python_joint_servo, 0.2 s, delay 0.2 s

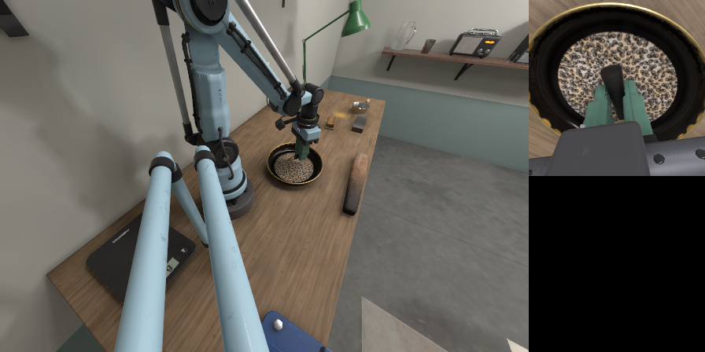R joints -18 6 138 0 90 11, 278 92 59, 0 0 -100, 12 -99 0, 18. Camera 21 -362 468, 18 67 -72, 97 -26 0
arm.servo_j([-0.319, 0.099, 2.408, 0.001, 1.566, 0.195])
arm.gripper.move(0.018)

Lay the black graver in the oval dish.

arm.servo_j([-0.324, 0.115, 2.422, 0.004, 1.564, 0.198])
arm.gripper.move(0.001)
